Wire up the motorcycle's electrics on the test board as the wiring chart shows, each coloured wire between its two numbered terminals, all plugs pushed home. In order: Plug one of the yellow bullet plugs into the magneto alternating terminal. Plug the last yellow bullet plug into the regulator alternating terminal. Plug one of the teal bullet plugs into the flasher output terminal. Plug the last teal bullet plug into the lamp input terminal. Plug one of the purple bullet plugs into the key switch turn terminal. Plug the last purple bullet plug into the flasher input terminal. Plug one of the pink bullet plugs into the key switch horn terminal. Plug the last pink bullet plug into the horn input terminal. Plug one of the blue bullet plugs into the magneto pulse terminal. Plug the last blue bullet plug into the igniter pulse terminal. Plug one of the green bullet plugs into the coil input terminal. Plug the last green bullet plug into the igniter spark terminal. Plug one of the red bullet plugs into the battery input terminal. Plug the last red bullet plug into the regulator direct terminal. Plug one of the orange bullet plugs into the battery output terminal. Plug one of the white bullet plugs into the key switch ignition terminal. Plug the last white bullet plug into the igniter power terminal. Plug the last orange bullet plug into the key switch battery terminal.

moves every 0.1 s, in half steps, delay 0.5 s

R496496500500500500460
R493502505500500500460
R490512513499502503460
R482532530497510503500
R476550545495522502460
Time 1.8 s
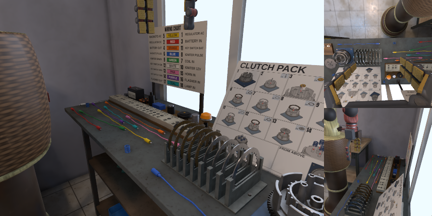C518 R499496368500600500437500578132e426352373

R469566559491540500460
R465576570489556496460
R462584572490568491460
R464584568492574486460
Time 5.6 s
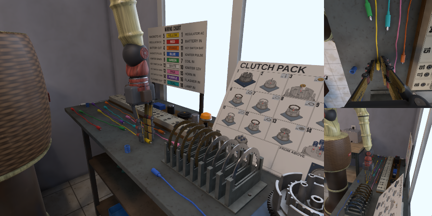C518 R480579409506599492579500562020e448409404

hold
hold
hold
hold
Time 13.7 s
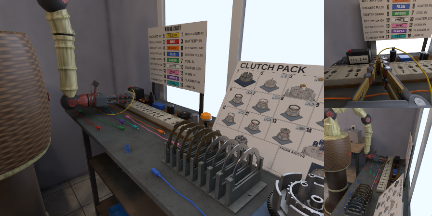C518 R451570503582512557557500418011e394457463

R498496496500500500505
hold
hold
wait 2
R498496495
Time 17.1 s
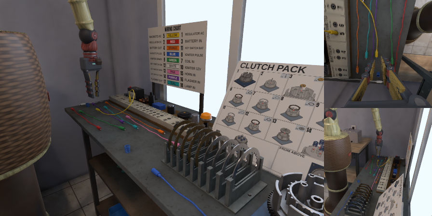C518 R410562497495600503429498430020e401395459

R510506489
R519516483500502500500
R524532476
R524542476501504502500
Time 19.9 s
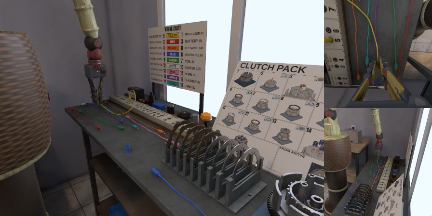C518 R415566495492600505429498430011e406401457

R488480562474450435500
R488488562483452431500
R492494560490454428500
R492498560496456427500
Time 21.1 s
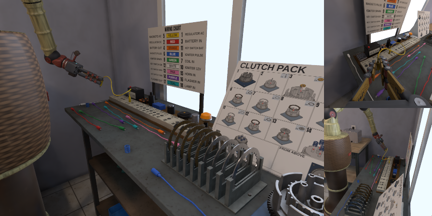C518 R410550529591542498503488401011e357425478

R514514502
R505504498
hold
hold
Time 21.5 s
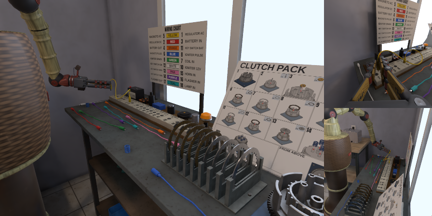C518 R420559538598514515515498401011e357453480

hold
R503500501
R503504503
R503510503
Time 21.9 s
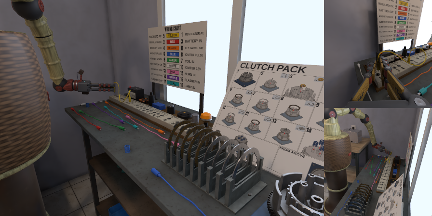C518 R423563539598512517517500402011e360460479

R503510501
R502508499
R501506497
R498506496
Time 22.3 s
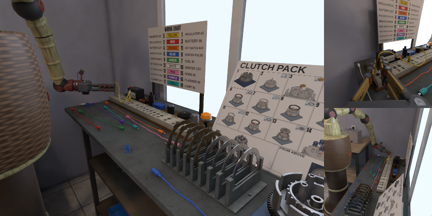C518 R423563539598512517517500401011e360461479

R498508496
R498510496
R500514496
R500518496
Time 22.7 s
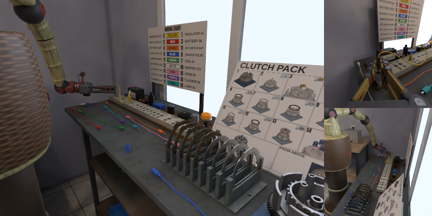C518 R424566540598512517517500401011e361464479

R499520494
R499522494
R499518494
R501518493
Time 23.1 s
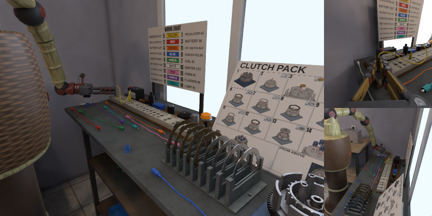C518 R424568540598511517517500401011e361466479

hold
R502506495
R503498497
hold
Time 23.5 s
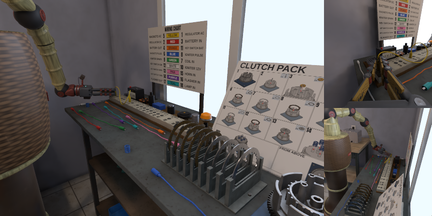C518 R424569540598510517517500401012e361470479

hold
R500494496500500500500
hold
hold
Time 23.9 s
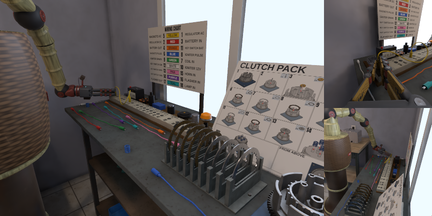C518 R424570540598510517517500402011e361471479

hold
R500494496502500499510
R500494496502500499505
hold
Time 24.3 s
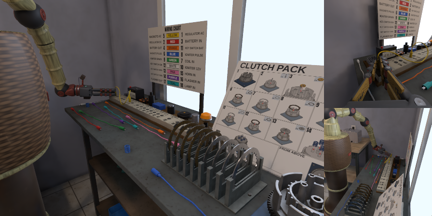C518 R424570540598511517517500402011e361469479

hold
hold
hold
R498498496
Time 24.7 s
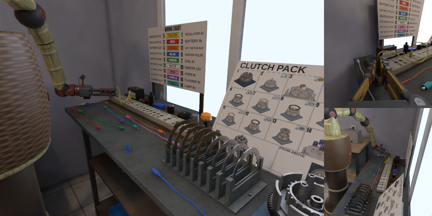C518 R424570540598511517517500402011e361468479

R489496496498500501500
R475492493
R453482488498500505500
R432472480495504509504
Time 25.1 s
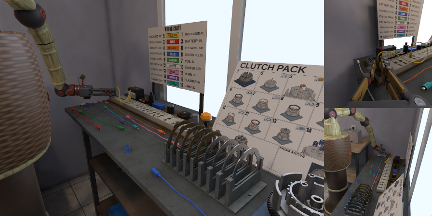C518 R424569540598511517517500402016e361468479

R423456473491510519500
R426452465487518530500
R448452462485528546500
R473460457486536558500
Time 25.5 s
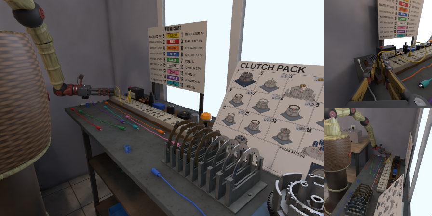C518 R421569539598512517517499402016e359468479

R497464458492542567500
R510472454496546570500
R521476454503548571500
R526480454511548569500
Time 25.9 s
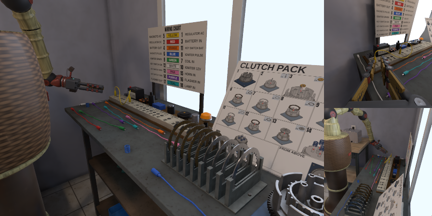C518 R406562534596528509510495401019e350452479

R529482452519550568500
R533486451525552566500
R537490451533554560500
R539496450539558553500
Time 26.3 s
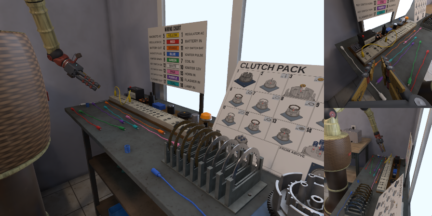C518 R405556525573566482486489402020e358425479

R542508451540560541500
R544526450540558532500
R540544456533550520500
R536554462525540511500
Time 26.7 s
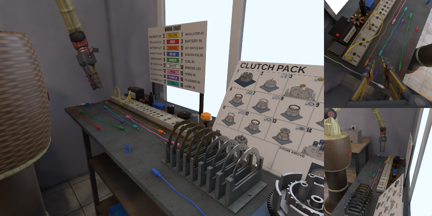C518 R411554516528593477458490410020e381404473

R524552474513524505500
R513540485507512501500
R506520493503504501500
hold
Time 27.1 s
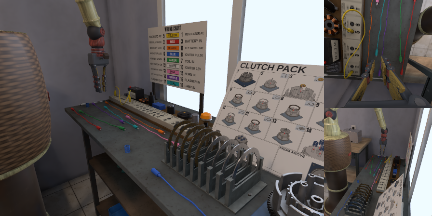C518 R419558506497600500428497431021e401395462

hold
hold
hold
hold
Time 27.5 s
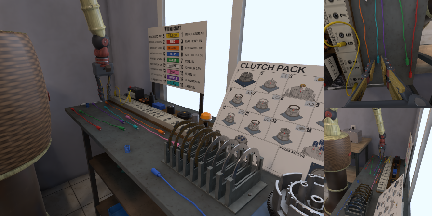C518 R423568502494599509418500443020e410401459

R499498498
hold
hold
R498496496
hold
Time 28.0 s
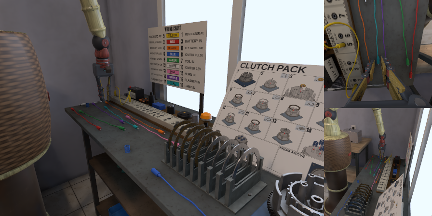C518 R423568502494599509418500443021e410402459

hold
R499508498
R499520498
R498534496
R499538498501498497500
R498536496
R499526498
R499514498
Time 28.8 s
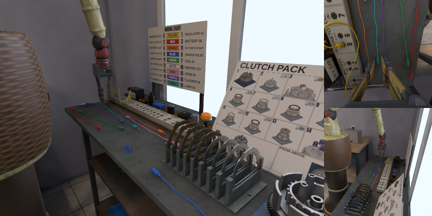C518 R423569502494599509418500443020e410403459

R498506496
hold
hold
hold
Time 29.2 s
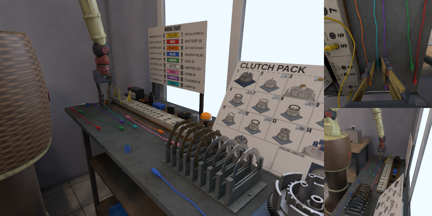C518 R423577502494599508418500442021e411410462

R501502497500500500480
hold
hold
hold
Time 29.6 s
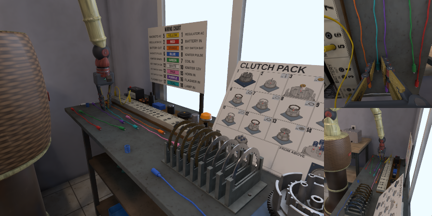C518 R423579502495599509418501442020e411412462

hold
hold
R501500497
hold
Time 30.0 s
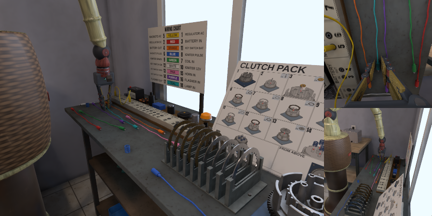C518 R423579502494600508418500442021e411412463

hold
hold
hold
hold
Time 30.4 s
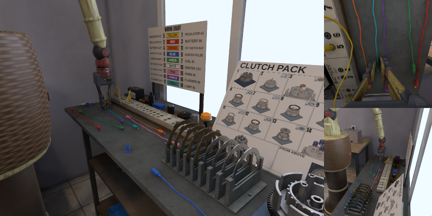C518 R423579502494600508418500442012e411412463

R504486494
R508468488501504502500
R517444475502514504500
R528430459499526507500
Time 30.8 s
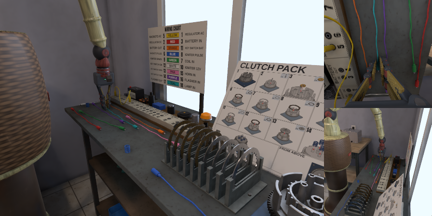C518 R423579502494600508418500442011e411412462

R543426444498544514500
R550434434494564522500
R553450431493582529500
R550466434494592536500
R548478440494596542500
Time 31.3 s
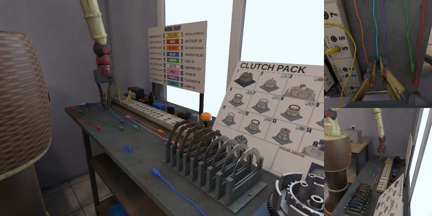C518 R424574500494599509416500446011e412407459

R546482440495596544500
R545484443498596545500
R545484443500596546500
R543486444503594547500
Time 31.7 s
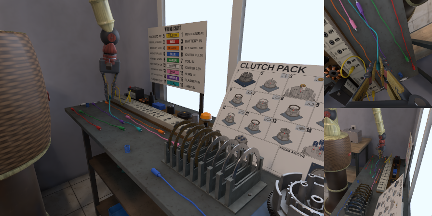C518 R434561488485598511402487484011e421396447

R543488444504592549500
R543492444507590550500
R546492445508590549500
R546492447513588549500
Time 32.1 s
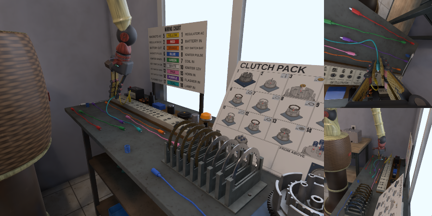C518 R443558476468591525422460548011e436396434

R546492445515586548500
R546492445517586549500
R548490444519584548500
R546492445523584547500
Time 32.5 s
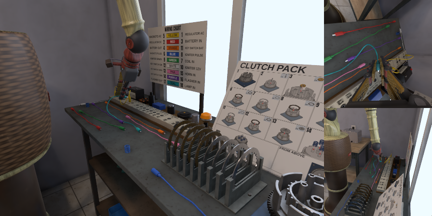C518 R452556465464578550484442580011e450401417

R549492443526582543500
R549494441529580542500
R552494440532580538500
R554496439535578535500e516558452
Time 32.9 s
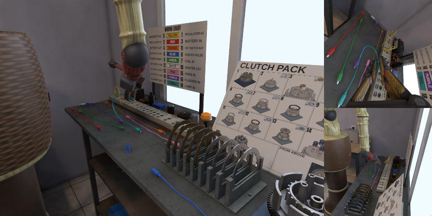C518 R462554455479562576552441562011e459408398

R560494437536576532500e513558466
R567496433537574525500e512560477
R574500435539568518500
R584506443534558507500
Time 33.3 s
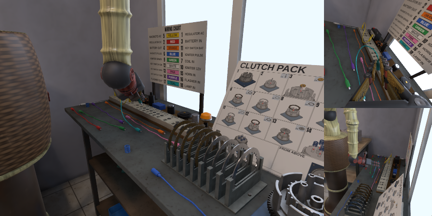C518 R473553443510545589591459510011e462417382

R595516458528546499500
R593528479519530494500
R580534498512518493500
R556530508
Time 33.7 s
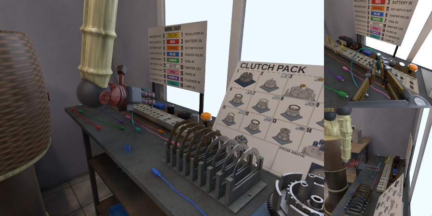C518 R485552430549530582587486453011e465428372

R532524514
R512512512499500498500
hold
hold
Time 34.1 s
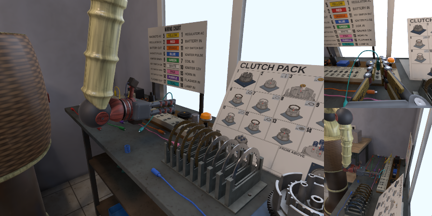C518 R504556420573515567568500426011e467442373

R496496502
hold
hold
R497496503
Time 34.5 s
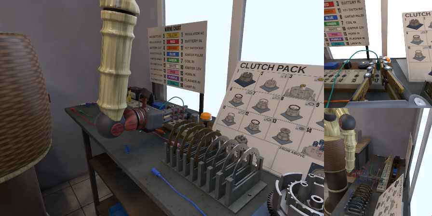C518 R513562421576512564565501424011e468449377

R495496504
hold
hold
hold
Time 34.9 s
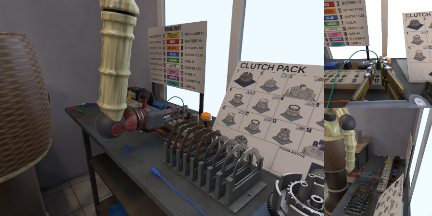C518 R513562421576512564565500424011e468449377

R496502500
R496506500
R494512501
R496514500
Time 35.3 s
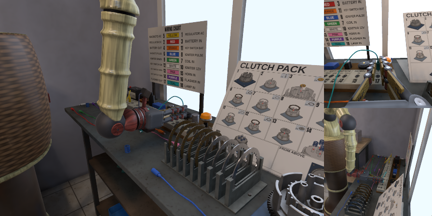C518 R513562422576512564565500424011e468449378

R496512500
R497508499
R496508500
R496510500
